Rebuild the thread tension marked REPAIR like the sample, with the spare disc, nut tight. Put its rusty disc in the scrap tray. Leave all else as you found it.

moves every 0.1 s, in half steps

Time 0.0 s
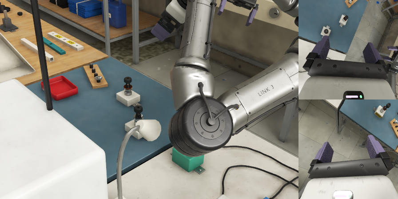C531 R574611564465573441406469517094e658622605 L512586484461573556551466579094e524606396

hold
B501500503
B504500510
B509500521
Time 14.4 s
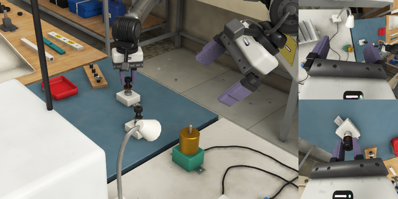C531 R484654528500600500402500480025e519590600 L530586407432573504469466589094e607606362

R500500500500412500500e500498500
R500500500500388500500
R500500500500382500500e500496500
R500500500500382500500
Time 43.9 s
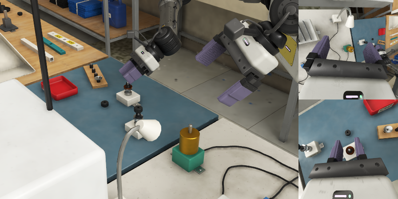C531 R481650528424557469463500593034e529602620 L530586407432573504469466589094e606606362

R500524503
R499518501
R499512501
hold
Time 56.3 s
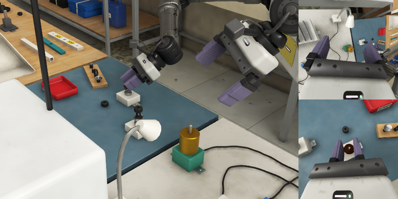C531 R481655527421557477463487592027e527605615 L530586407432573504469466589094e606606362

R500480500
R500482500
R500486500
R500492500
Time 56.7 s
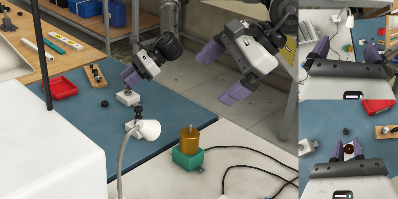C531 R481652527421557477463487592027e527603616 L530586407432573504469466589094e606606362

hold
hold
R499494499
R500490500
R500480500
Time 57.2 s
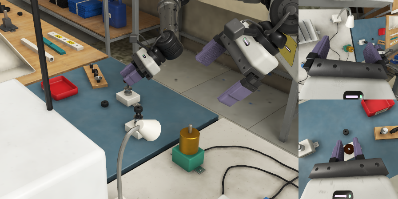C531 R481651527421557477463487592027e527602616 L530586407432573504469466589094e606606362

R500474500
R493470502499500499500
R483472504499502499500
R462478509498504496500
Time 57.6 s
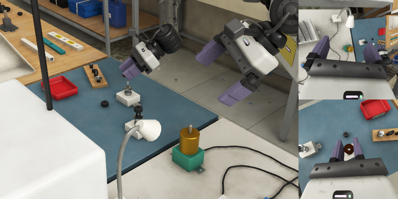C531 R480645527421557477463487592027e527598617 L530586407432573504469466589094e606606362

R443488513498506493500
R416498519495508490500
R401502522494510489500
R392506525495512488500
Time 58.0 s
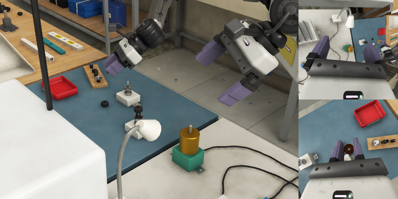C531 R464644531424561479468492594027e525596615 L530586407432573504469466589094e606606362

R392508525496514489500
R392516525496512489500
R394524526495512490500
R397534526497510492500
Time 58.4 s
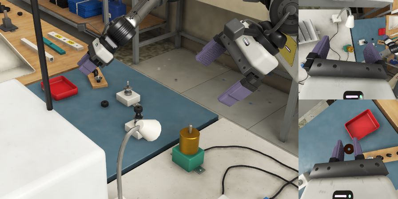C531 R442647536428567484476497597027e522595608 L530586407432573504469466589094e607606362

R401542524498508493500
R412542518498506496500
R424538516498506496500
R447528512500506497500
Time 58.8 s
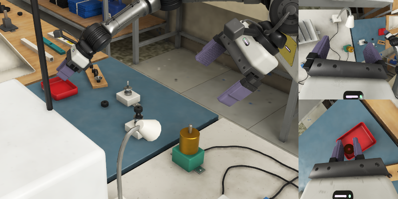C531 R424655540430570486481500598027e518600595 L530586407432573504469466589094e607606362

R468518509
R486510504
R496504502500500500500
hold
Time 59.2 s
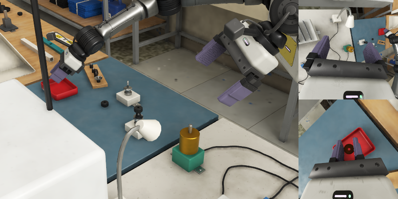C531 R419657541430570487482500598027e517602590 L530586407432573504469466589094e606606362

hold
R499506501
R497512503
R493522505
R492528506
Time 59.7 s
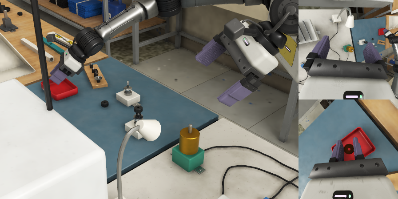C531 R419659542430570487482500598027e517603589 L530586407432573504469466589094e606606362

R491532508
R492532506
R495528503
R499520501
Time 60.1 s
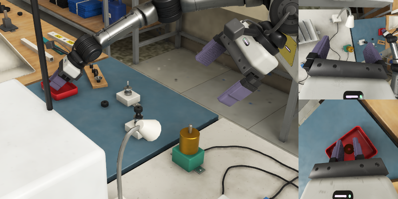C531 R417666543430570487482500598027e517607586 L530586407432573504469466589094e606606362

R499510501
R500506500500500500510
R500504500500500500508
hold
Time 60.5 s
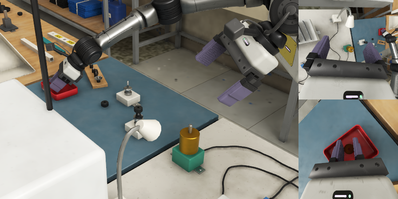C531 R417667543430570487482500598027e518608585 L530586407432573504469466589094e606606362

hold
hold
hold
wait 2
R500494500
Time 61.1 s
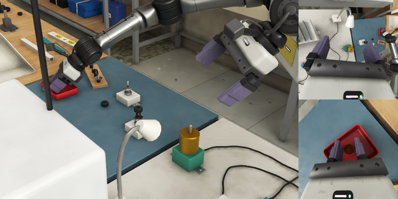C531 R417668543430570487482500598035e518609585 L530586407432573504469466589094e606606362

R500486500e499484504
R500472500
R501460501
R510448504
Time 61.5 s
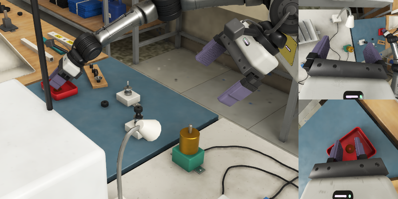C531 R417662543430570487482500598035e517605587 L530586407432573504469466589094e606606362

R522446509499500501500
R542452516498500506500
R562468523498500509500
R585482530498500511500
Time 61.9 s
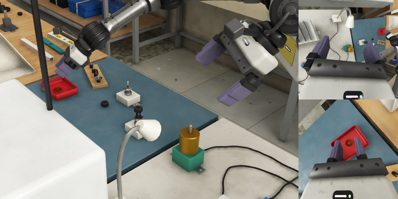C531 R425653546427568487482500598035e520598601 L530586407432573504469466589094e606606362

R597492532498500511500
R598498534497500513500
R593500531497500513500
R575506527499500510500
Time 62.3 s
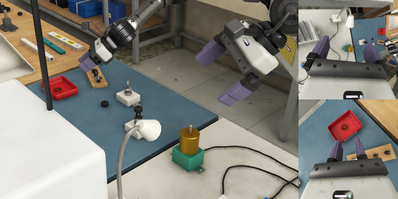C531 R442651552422561486483500598035e529600621 L530586407432573504469466589094e606606362

R555510519499500507500
R530514511
R513514503
R503512500
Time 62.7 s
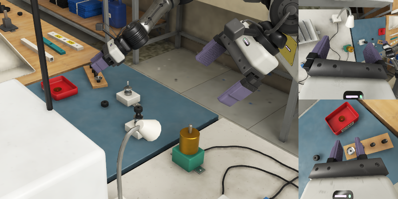C531 R452654555420558486483500598035e534603626 L530586407432573504469466589094e606606362

R501508499
hold
hold
hold
R500504500
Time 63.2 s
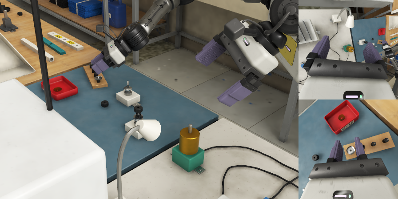C531 R453655555420558485483500598035e534603626 L530586407432573504469466589094e606606362

R500508500
R500518500
R501524501
R501528501
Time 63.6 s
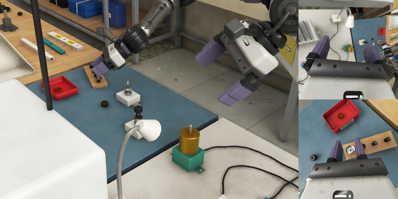C531 R453658555420558485482500598035e534605626 L530586407432573504469466589094e606606362

R499526501
R500522500
R500514500
hold
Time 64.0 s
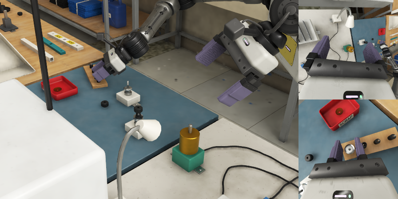C531 R453662555420558485482500598035e534608625 L530586407432573504469466589094e606606362

hold
hold
R500500500500500500496
hold
hold
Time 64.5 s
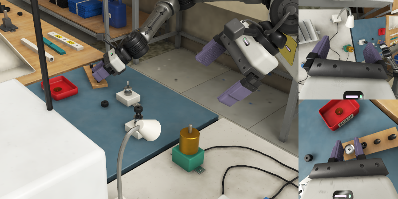C531 R453662555420558485482500598031e534608625 L530586407432573504469466589094e606606362

R500500500500500500496
hold
R500500500500500500496
hold
R500500500500500500496
hold
R500500500500500500505
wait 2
R500496500
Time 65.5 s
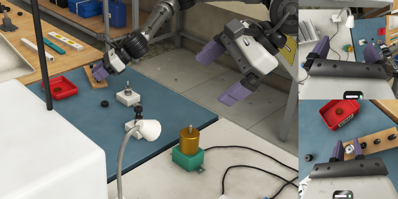C531 R453662555420558485482500598028e534608625 L530586407432573504469466589094e606606362

R500488500
R500476500
R500464500
R504452496
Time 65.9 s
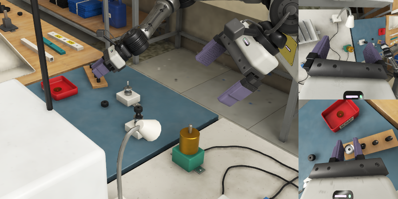C531 R453659555420558485482500598028e534606626 L530586407432573504469466589094e606606362

R513446488e496468504
R529448470500498500500e496468504
R545454455500496500500
R563466438500492500500
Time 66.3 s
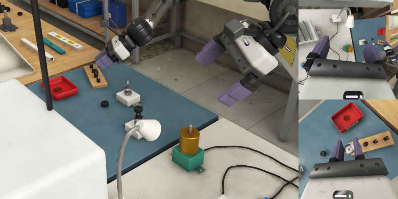C531 R458648550420558484481500598028e533600627 L530586407432573504469466589094e606606362

R573476426500486500500
R580488419500480500500
R577496422500478500500
R566504435500482500500
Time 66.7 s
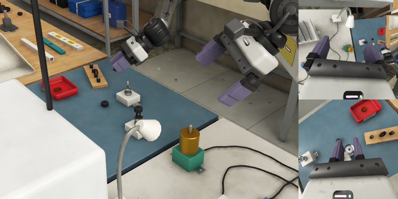C531 R474644535422558475470500595028e531600623 L530586407432573504469466589094e606606362

R549508450500486500500
R529512470500490500500
R513514485
R504512496
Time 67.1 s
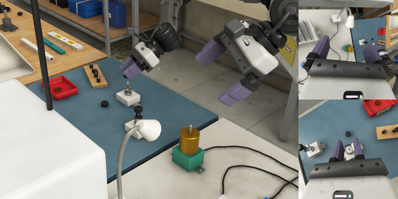C531 R481646528424557469463500593028e530603621 L530586407432573504469466589094e606606362

R501508499
R500504500
hold
hold
R500502500
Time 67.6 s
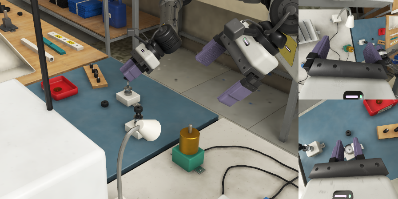C531 R481647527424557469463500593028e529603620 L530586407432573504469466589094e606606362

hold
R500504500
R499508501
R500512500
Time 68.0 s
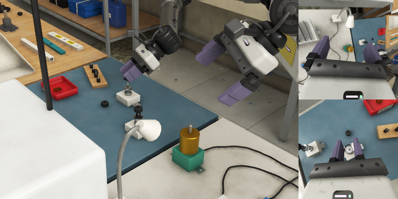C531 R481648527424558469463500593028e530604620 L530586407432573504469466589094e606606362

R500516500
R500518500
R500522500
R500522500
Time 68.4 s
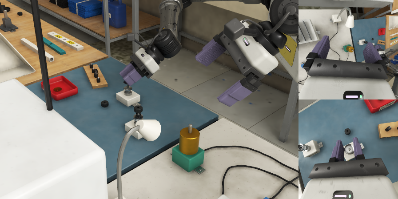C531 R481651527424557469463500593028e530606620 L530586407432573504469466589094e606606362

R500520500
R500514500
R500508500500500500512
R500504500
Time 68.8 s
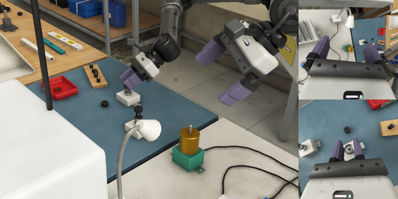C531 R481655527424557469463500593028e530608619 L530586407432573504469466589094e606606362

hold
hold
hold
hold
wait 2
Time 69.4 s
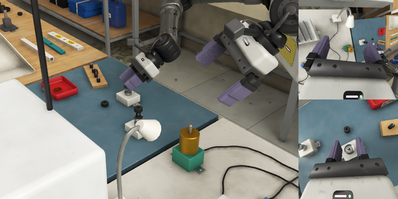C531 R481655527424557469463500593040e530608619 L530586407432573504469466589094e606606362

R500494500
R500486500
R499474501
R493464507500502500500
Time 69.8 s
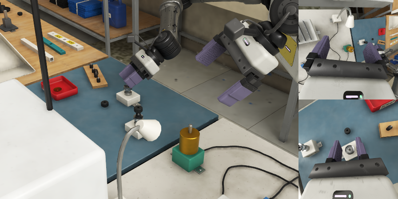C531 R481652528424557469463500593040e530607620 L530586407432573504469466589094e606606362

R481462521500506500500
R468468539500508500496
R450482560500514500500
R434494578501518499500
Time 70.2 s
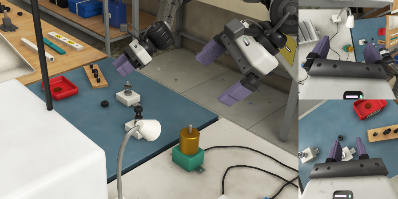C531 R473646537422558475470500595038e532602624 L530586407432573504469466589094e606606362

R426504587500520500500e517484529
R423506592500520500496
R425512591500518500500
R429516586500516500500
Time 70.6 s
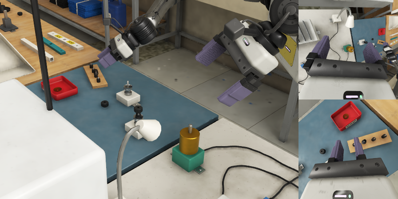C531 R459648553420558485482500598031e535599629 L530586407432573504469466589094e607606362

R442522569499510501500
R456524552
R475522531501502501500
R488518516
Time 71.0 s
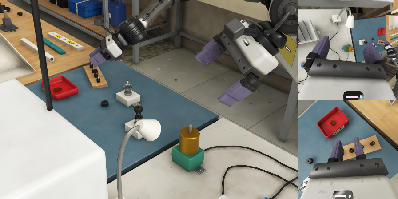C531 R449653565419557489486500599031e536601630 L530586407432573504469466589094e607606362

R496514504
R500510500
hold
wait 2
R500502500
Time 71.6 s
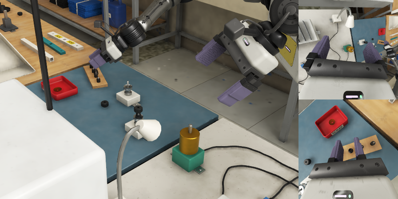C531 R449654565419557489486500599031e536602630 L530586407432573504469466589094e607606362

R500508500
R500514500
R500520500
R500522500
